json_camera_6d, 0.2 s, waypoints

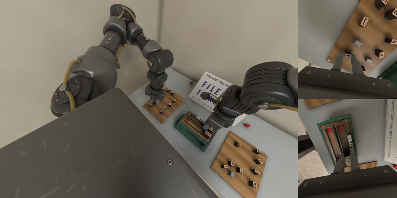R 270 123 462, 0 59 81, 72 -57 41, 17. L 37 20 625, 0 59 81, 90 35 -26, 26. Base. Camera 550, 0 -59 -81
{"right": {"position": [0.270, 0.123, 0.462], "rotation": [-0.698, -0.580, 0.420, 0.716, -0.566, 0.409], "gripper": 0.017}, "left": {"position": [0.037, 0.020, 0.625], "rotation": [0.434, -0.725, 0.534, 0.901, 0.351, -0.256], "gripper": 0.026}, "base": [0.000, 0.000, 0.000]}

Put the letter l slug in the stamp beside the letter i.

{"right": {"position": [0.271, 0.123, 0.462], "rotation": [-0.698, -0.580, 0.420, 0.716, -0.566, 0.408], "gripper": 0.032}, "left": {"position": [0.037, 0.021, 0.624], "rotation": [0.434, -0.725, 0.534, 0.901, 0.351, -0.255], "gripper": 0.000}, "base": [0.000, 0.000, 0.000]}
